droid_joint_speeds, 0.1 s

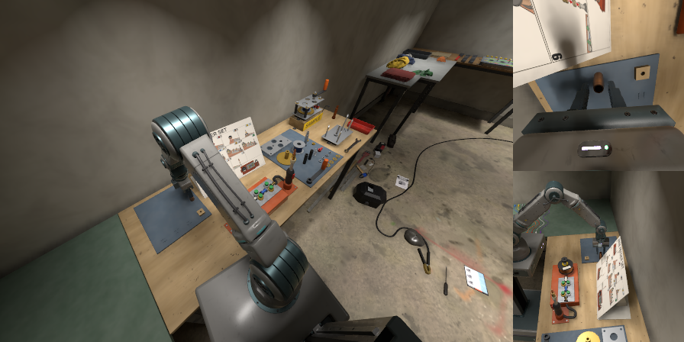R joints -15 46 -3 96 4 39 95, 592 123 71, 0 0 -100, -100 -10 0, 35. Torso joints 594. Base. Camera -9 108 765, 57 -36 -73, -54 -84 0

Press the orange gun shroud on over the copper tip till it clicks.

[-0.01, 0.15, 0.00, -0.04, 0.02, -0.11, 0.00, 0.68, 0.000, 0.000, 0.000, 0.00]
